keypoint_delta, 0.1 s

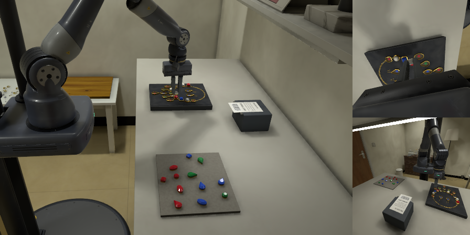R 24 531 1109, 1 100 1, -98 2 -20, 14. Base. Camera 1428, 2 51 86, 100 -4 0

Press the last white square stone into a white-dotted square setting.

R489506534486501497511500506 B500500500
